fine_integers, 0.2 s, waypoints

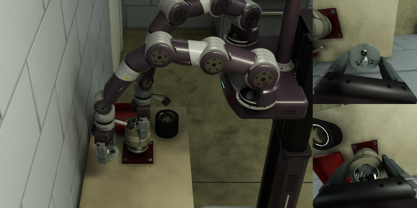R 434 9 146, -1 0 -100, -1 100 0, 93. L 561 185 174, 1 0 -100, 26 97 0, 83. Base. Camera 385 1450 1367, 0 -79 -61, -100 0 0
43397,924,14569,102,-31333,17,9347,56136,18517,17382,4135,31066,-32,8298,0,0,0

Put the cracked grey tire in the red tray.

43296,901,16278,118,-31408,17,5393,56116,18504,17436,4135,31074,-2,7299,-7,-10,-1
